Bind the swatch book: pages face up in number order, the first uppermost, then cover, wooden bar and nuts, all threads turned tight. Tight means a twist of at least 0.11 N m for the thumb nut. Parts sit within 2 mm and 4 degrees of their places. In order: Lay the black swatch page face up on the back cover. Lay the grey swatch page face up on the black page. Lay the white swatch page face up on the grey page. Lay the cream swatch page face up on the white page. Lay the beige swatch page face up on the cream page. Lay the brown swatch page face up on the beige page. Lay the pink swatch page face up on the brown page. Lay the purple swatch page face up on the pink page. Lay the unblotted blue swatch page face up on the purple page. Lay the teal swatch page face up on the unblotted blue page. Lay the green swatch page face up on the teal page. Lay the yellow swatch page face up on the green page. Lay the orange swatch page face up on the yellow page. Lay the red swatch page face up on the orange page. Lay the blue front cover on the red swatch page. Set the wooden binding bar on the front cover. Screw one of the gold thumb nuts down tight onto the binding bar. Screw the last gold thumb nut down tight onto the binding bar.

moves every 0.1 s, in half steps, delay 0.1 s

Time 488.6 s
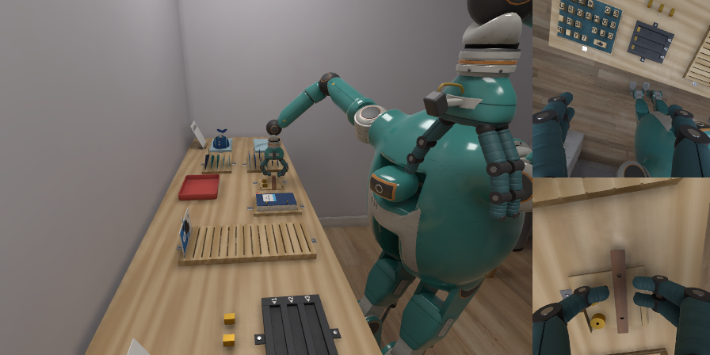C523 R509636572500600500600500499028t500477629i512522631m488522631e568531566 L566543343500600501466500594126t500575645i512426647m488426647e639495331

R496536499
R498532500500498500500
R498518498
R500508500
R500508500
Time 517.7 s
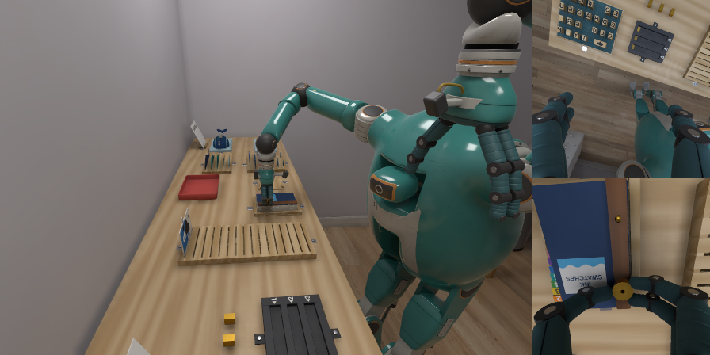C523 R499632497499600500525500403020t500481629i512519631m488516630e538540553 L566543343500600501466500594126t500575645i512426647m488426647e639495331

R500498498500388498500
R500498498498388500500m500503500e498496498
R500498498498386500500
R500498498498386500500
R500500500498388500500
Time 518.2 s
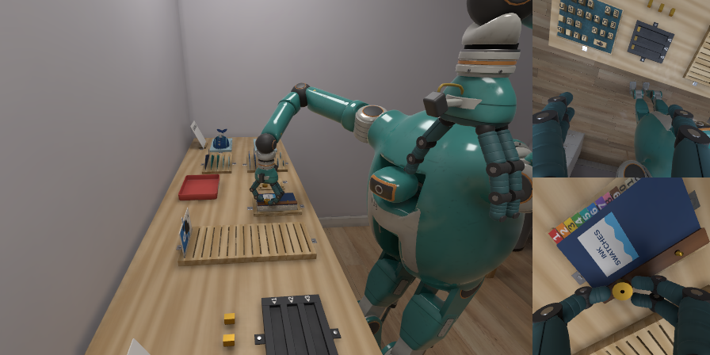C523 R500632496500600500597500476025t500478629i512520631m488520630e537540552 L566543343500600501466500594126t500575645i512426647m488426647e639496331

R502500500498388500500
R502500498500386500500e498496498
R502500498500386500500
R500500498498388500500
R502502500498388498500
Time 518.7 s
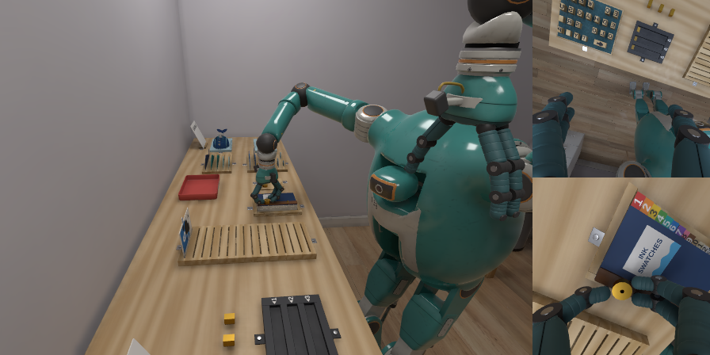C523 R500632496499600500567500574025t500478629i512521631m488520630e537540552 L566543343500600501466500594126t500575645i512426647m488426647e639495331

R502500502498386498500
R502500502498386500500e502494500
R502498500498388500500
R502498500498388500500
R502500502498388500500
